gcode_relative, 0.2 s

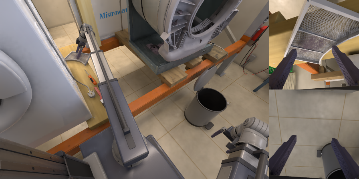R 468 -60 554, 0 0 -100, 5 100 0, 80. L 83 1036 595, -56 15 -82, -26 -97 0, 80. Camera 1 63 1244, 34 49 -80, 83 -56 0

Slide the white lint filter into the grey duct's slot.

T1 G91 G1 X0.0 Y0.1 Z0.0
T2 G91 G1 X-0.5 Y0.0 Z5.2 A1.0 B2.2 C-6.3 S80.0
